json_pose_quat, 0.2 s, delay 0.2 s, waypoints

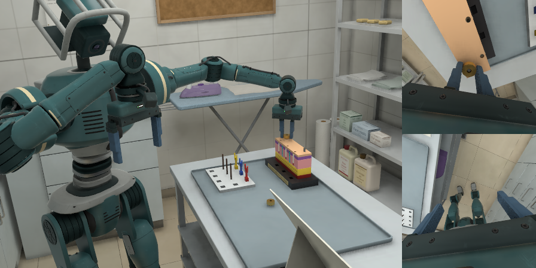R 396 -128 1229, 0 0 -100, 0 -100 0, 110. L 310 696 992, -2 1 -100, -95 -31 2, 26. Base. Camera 1110 -697 1573, -63 70 -33, 75 65 -6
{"right": {"position": [0.396, -0.128, 1.229], "rotation": [0.000, -1.000, 0.000, 0.000], "gripper": 0.110}, "left": {"position": [0.310, 0.696, 0.992], "rotation": [0.003, 0.810, -0.587, -0.010], "gripper": 0.026}, "base": [0.000, 0.000, 0.000]}

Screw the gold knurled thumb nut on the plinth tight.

{"right": {"position": [0.396, -0.128, 1.230]}, "left": {"rotation": [0.003, 0.770, -0.638, -0.011], "gripper": 0.017}}
